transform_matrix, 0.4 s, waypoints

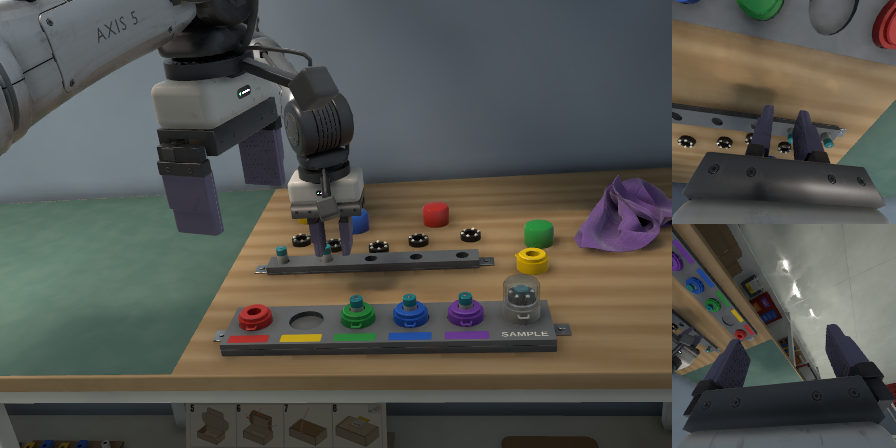R 446 49 292, 0 0 -100, 0 -100 0, 94. L 363 383 76, 0 0 -100, -96 -27 0, 27. Base. Camera 772 -411 500, -41 82 -41, 91 40 -11
right matrix: 1.000 -0.001 0.000 0.446 -0.001 -1.000 0.000 0.049 0.000 0.000 -1.000 0.292; gripper: 0.094
left matrix: 0.271 -0.963 0.002 0.363 -0.963 -0.271 0.001 0.383 0.000 -0.002 -1.000 0.076; gripper: 0.027
base: 0.000 0.000 0.000

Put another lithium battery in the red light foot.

right matrix: 1.000 0.000 0.000 0.446 0.000 -1.000 0.000 0.050 0.000 0.000 -1.000 0.292
left matrix: 0.271 -0.963 0.000 0.321 -0.963 -0.271 0.001 0.439 -0.001 -0.001 -1.000 0.065
